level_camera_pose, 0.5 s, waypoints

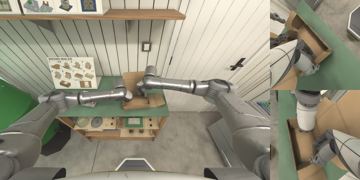R 64 584 473, 27 95 -18, -70 32 64, 35, tips 14 25 134, 25 76 135, 7 76 135, -11 77 131. L -94 658 462, -44 88 19, -90 -43 -10, 8, tips 16 -35 132, 17 -70 134, 7 -49 68, -11 -46 60. Base. Head 0 48. Camera 694, 0 75 67, 100 0 0
R516646368527595482430532564035t500500500i500500500m500500500r500500500 L477664365456588519410457490008t500500500i500500500m500500500r500500500 B500500500 E500500

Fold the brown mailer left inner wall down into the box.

R510646368505599486450514586035i500501500 L476665365453586519412454490000t500470487i507538480
